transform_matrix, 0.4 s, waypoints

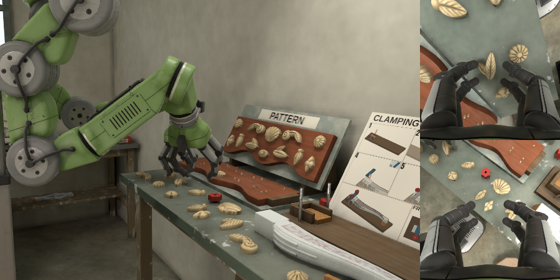R 337 -175 140, 43 36 -83, 65 -76 0, 50, tips 18 -33 147, 18 32 147, -18 32 147, -18 -32 147. L 440 150 46, 0 -1 -100, -84 54 0, 42, tips 18 29 146, 18 -29 147, -18 -29 147, -18 29 147. Base. Camera -113 -1001 371, 49 85 -17, 87 -50 2
right matrix: 0.629 0.649 0.428 0.337 0.537 -0.761 0.365 -0.175 0.562 0.000 -0.827 0.140; gripper: 0.050; thumb: 0.018 -0.033 0.147; index: 0.018 0.032 0.147; middle: -0.018 0.032 0.147; ring: -0.018 -0.032 0.147
left matrix: -0.545 -0.838 0.001 0.440 -0.838 0.545 -0.006 0.150 0.004 -0.004 -1.000 0.046; gripper: 0.042; thumb: 0.018 0.029 0.146; index: 0.018 -0.029 0.147; middle: -0.018 -0.029 0.147; ring: -0.018 0.029 0.147
base: 0.000 0.000 0.000

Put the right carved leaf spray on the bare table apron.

right matrix: 0.630 0.649 0.428 0.337 0.536 -0.761 0.365 -0.176 0.562 -0.001 -0.827 0.140; gripper: 0.049
left matrix: -0.545 -0.838 0.003 0.439 -0.838 0.545 -0.002 0.150 0.000 -0.004 -1.000 0.037; gripper: 0.043; thumb: 0.018 0.029 0.147; index: 0.018 -0.030 0.147; middle: -0.018 -0.030 0.147; ring: -0.018 0.030 0.147
